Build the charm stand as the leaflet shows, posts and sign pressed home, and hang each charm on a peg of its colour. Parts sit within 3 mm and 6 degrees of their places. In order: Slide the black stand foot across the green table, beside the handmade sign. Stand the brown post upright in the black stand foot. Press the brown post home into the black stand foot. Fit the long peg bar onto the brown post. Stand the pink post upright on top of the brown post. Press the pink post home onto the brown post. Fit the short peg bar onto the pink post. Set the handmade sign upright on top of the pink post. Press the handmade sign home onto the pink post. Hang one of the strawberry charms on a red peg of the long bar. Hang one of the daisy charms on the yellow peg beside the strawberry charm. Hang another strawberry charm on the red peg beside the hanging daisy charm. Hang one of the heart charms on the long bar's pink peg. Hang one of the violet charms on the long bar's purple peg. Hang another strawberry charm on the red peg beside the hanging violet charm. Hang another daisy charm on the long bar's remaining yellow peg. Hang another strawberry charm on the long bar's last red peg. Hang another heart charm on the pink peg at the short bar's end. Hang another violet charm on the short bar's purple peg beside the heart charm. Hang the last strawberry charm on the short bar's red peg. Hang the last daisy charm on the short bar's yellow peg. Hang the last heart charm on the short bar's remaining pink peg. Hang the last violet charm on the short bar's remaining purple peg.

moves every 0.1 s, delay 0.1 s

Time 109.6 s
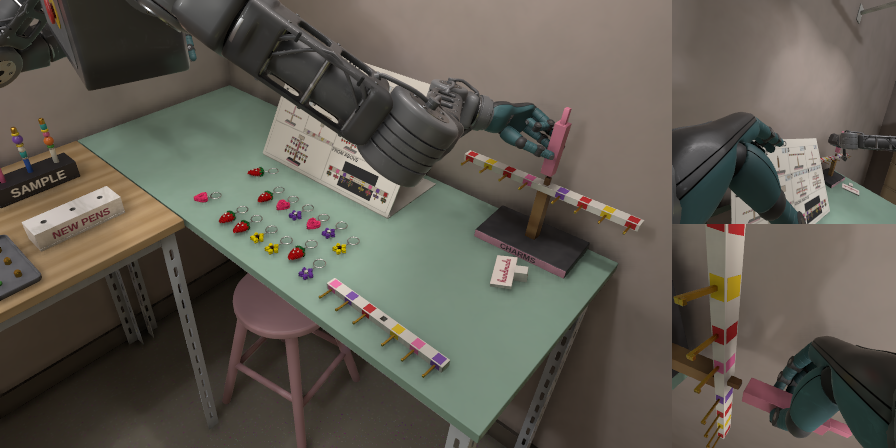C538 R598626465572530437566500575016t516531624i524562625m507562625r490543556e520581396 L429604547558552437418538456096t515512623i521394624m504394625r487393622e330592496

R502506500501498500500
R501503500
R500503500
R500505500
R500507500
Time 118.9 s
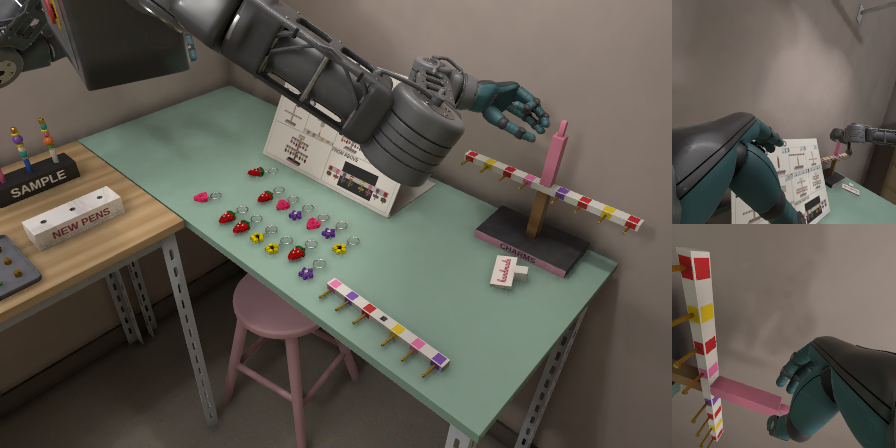C538 R586619467572541444563494578034t515523624i524572625m506572625r490540565e519578388 L429604547558552437418538456096t515512623i521394624m504394625r487393622e330592496

R465519467516497509500i500501500e483488452
R465518464516497509500e482482450
R465517462516497510500m500501500e481474451
R465518460515497511500
R466516459514497512500
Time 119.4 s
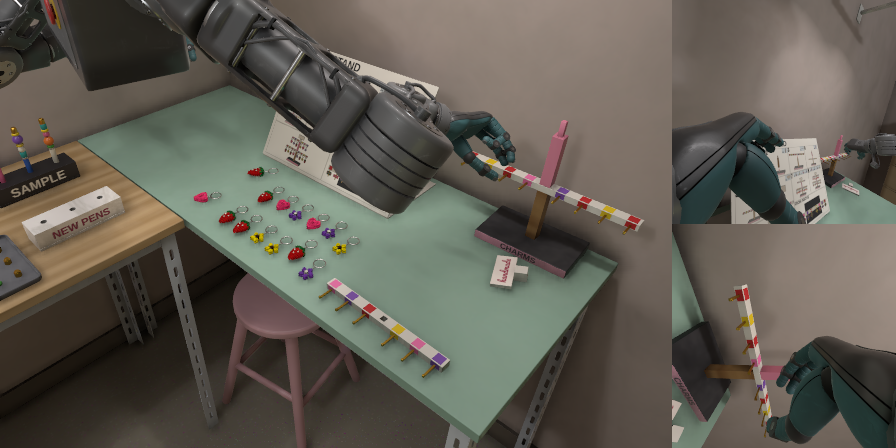C538 R567629449566566463561483578037t515521624i524573625m506573626r490540566e510568363 L429604547558552437418538456096t515512623i521394624m504394625r487393622e330592496

R467516458513497512500
R468516458513498513500
R468517458512498514500
R469518458511498515500
R470520459510499515500
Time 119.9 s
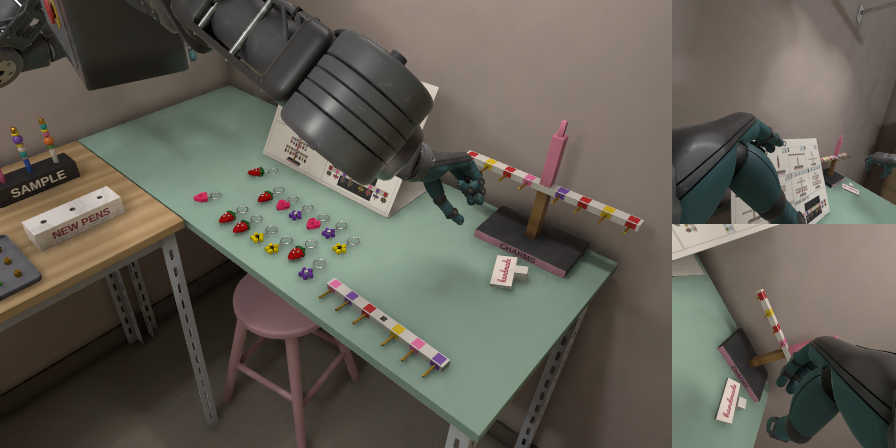C538 R550638429549585482562481576037t515521624i524573625m506573626r490540566e500545348 L429604547558552437418538456096t515512623i521394624m504394625r487393622e330592496

R470523460509500516500
R470525462508500517500
R470527464508501517500
R471529466507502517500
R472533470507502518500
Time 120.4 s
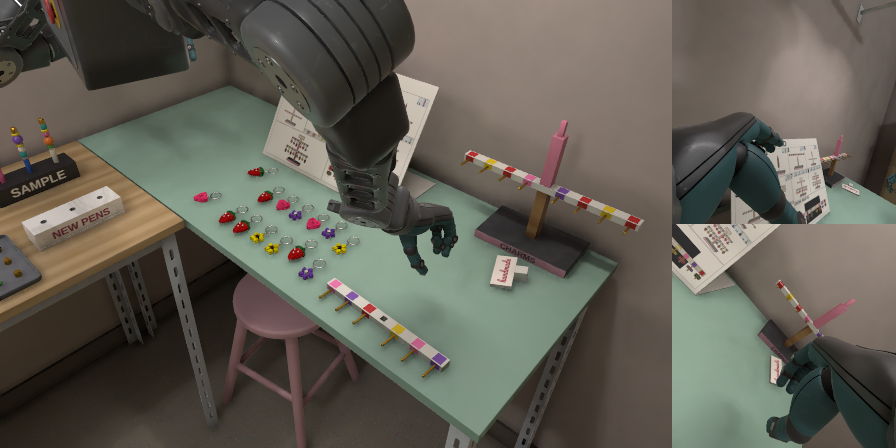C538 R534651410523597495567488574037t515521624i524573625m506573626r490540566e496533344 L429604547558552437418538456096t515512623i521394624m504394625r487393622e330592496

R474534474506503518500
R478530480504503515500
R484523487503503511500
R491513493501501506500
hold
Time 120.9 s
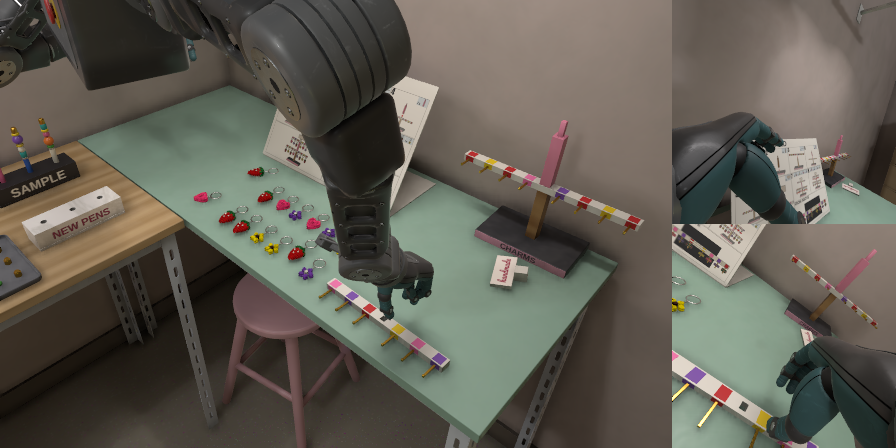C538 R523664401501600501571499570038t515521624i524573625m506573626r490540566e496536344 L429604547558552437418538456096t515512623i521394624m504394625r487393622e330592496

hold
hold
hold
R496508506
R490516511
R486522514
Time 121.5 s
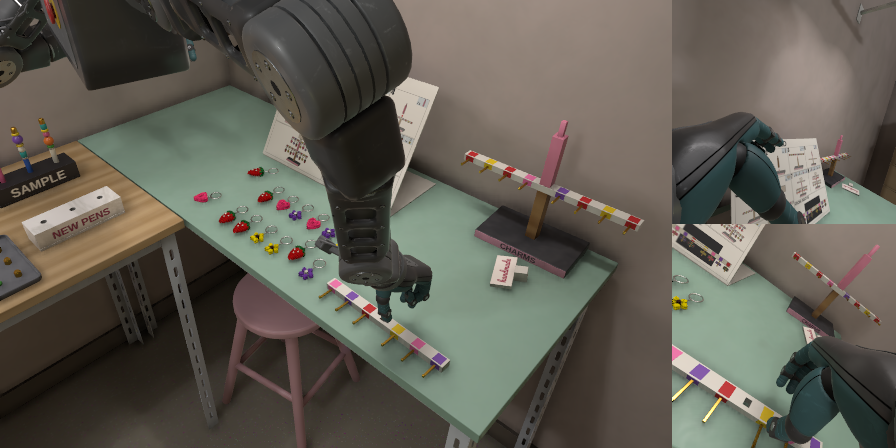C538 R522666403500600500571499571038t515521624i524573625m506573626r490540566e497540345 L429604547558552437418538456096t515512623i521394624m504394625r487393622e330592496

R488522512
R493520507500500501500
R497519503
R499517501
R499515500
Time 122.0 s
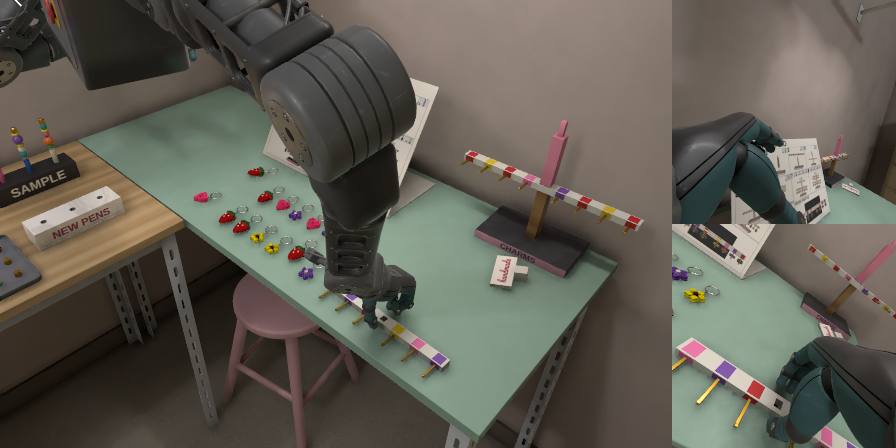C538 R518677407500600500571500571038t515521624i524573625m506573626r490540566e499550347 L429604547558552437418538456096t515512623i521394624m504394625r487393622e330592496

R500509500
R499509499t500511500i500489500m500488500
hold
Rt499512500i500489500
Rt499513500i500495500m500499500
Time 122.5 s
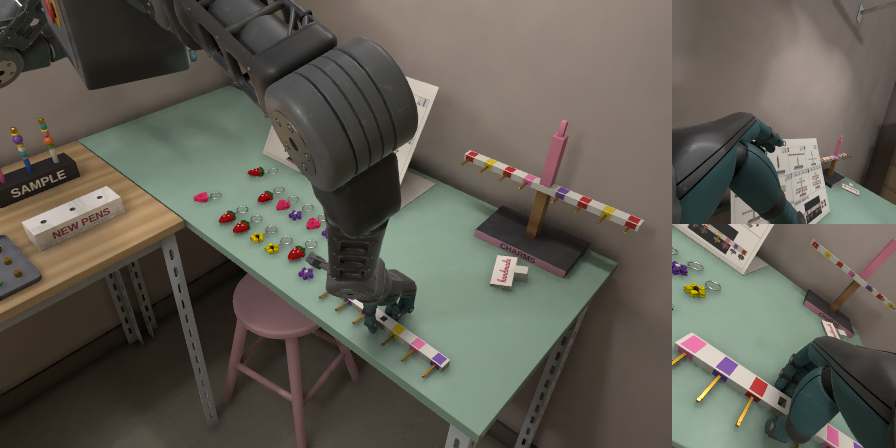C538 R518677407499600500571501571027t516521625i524565625m506563625r490540566e499550347 L429604547558552437418538456096t515512623i521394624m504394625r487393622e330592496

Rt499509498i499497499m500497499
Rt501528491i498488496m499487495r500500497
Rt503542481i497480492m499480490
Rt504545479i497481492m499480490r500500497
Rt504544479r500500497
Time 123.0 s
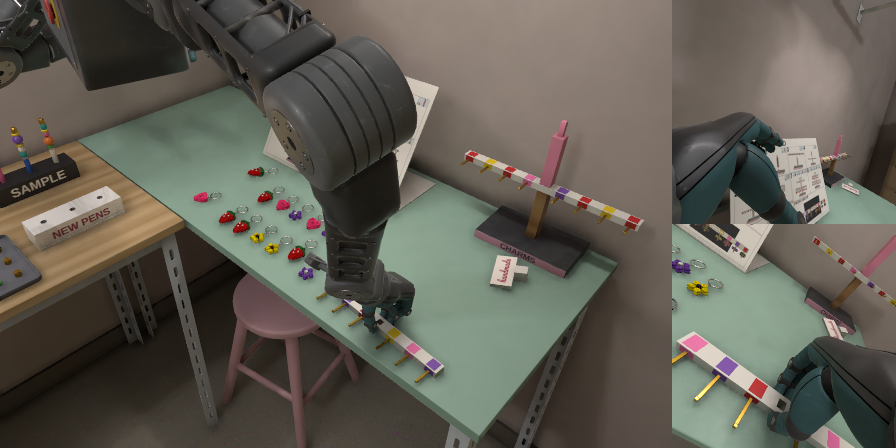C538 R517678406497600499571502571016t517526624i524557624m509557624r490540564e498550347 L429604546558552437418538456096t515512623i521394624m504394625r487393622e330592496

Rt504543480m496482491r500500497
Rt503539483i498485494m500485492r500500497
Rt502534486i499487495m500487493r500501497
Rt501529490i500490496m499490495
R501507504t500523493i500493498m500493497r500501497
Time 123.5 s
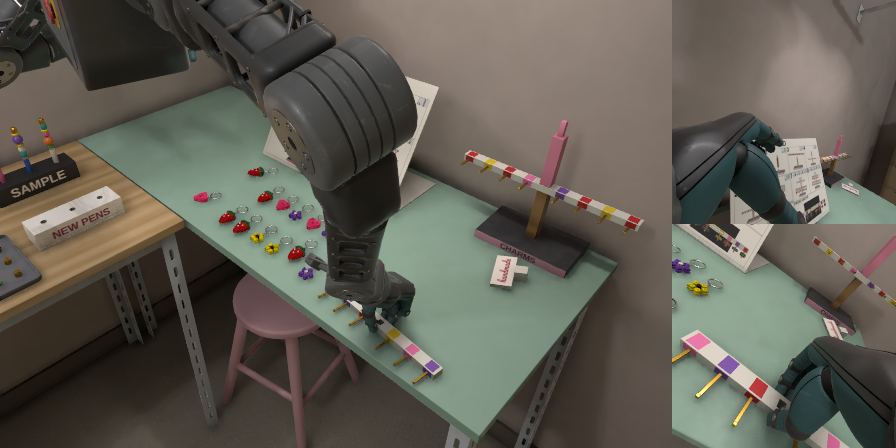C538 R518678406498600499571502571016t517526624i522557624m506556624r490541559e499550347 L429604547558552437418538456096t515512623i521394624m504394625r487393622e330592496

R501497504t500521494i500495498m499494497
R501486505t499519496i499496499m499495498r500501498
R507474509501500496500t499516496i499494498
R514466513500500495500t500520494i499491497m499490495r500501499
R523464521499499494500t500519494
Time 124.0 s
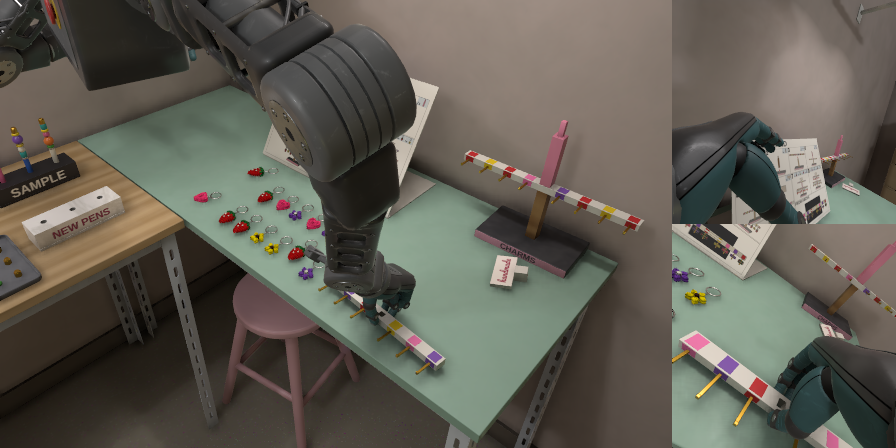C538 R520671408501600500571499571017t517527624i523560625m506558625r490542556e498544346 L429604547558552437418538456096t515512623i521394624m504394625r487393622e330592496

R527464527498499494500t501520494m500489495
R531463530498499494500t501521493i498490496
R531463529498499494500
R532463529499499494500
R531464528499499495500
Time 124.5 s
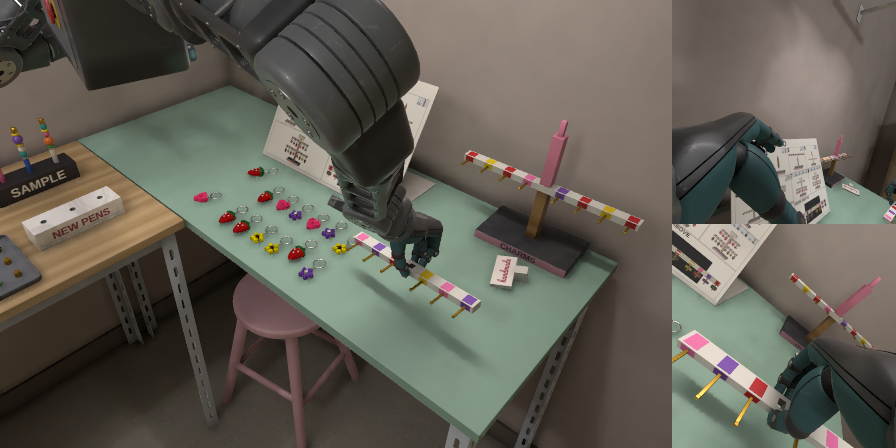C538 R534653422511599497569494572016t517527624i523559625m507558625r490543555e498539346 L429604547558552437418538456096t515512623i521394624m504394625r487393622e330592496

R532464528499499495500t501522493
R532464528499499496500
R534464527499500497500
R534464527499500497500
R534464526
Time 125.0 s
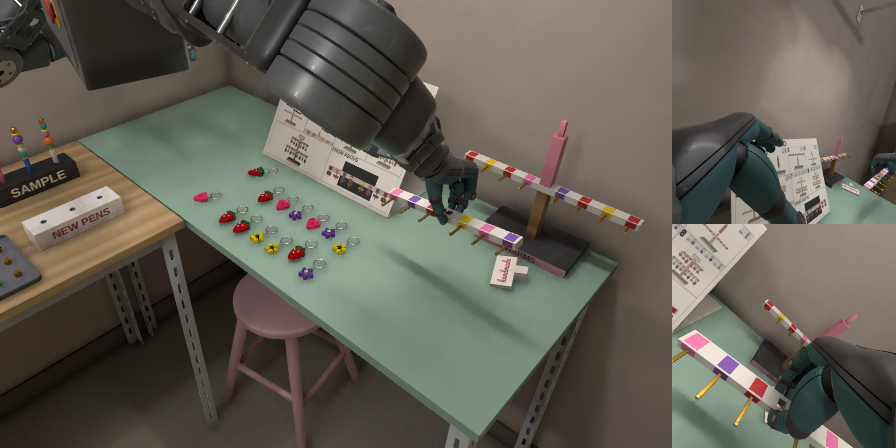C538 R551635436518598495568491573016t517527624i523559625m507558625r490543555e501541347 L429604547558552437418538456096t515512623i521394624m504394625r487393622e330592496

R535464526500499498500
R536465526500498499500
R537466525
R538467525500499501500e519516519
R539468524500499502500m499488494e521516523
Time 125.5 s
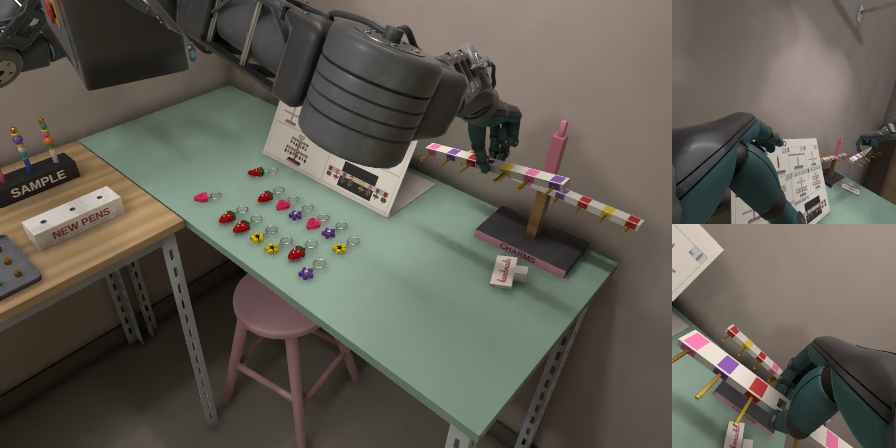C538 R569617449520598495566490574016t517527624i523559625m507558625r490543555e507550354 L429604547558552437418538456096t515512623i521394624m504394625r487393622e330592496

R542469524501499503500
R543473523501499505500
R547479522502499508500
R548487519503499510500
R541497513503499510500
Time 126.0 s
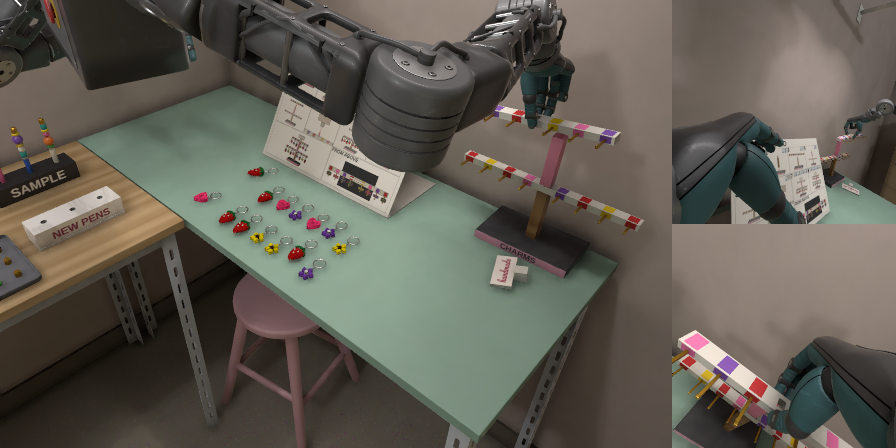C538 R591604460510599497566495575016t517527624i523559625m507558625r490543555e520559371 L429604547558552437418538456096t515512623i521394624m504394625r487393622e330592496

R529504507503499509500
R515505502
hold
R501500500500500500500
hold
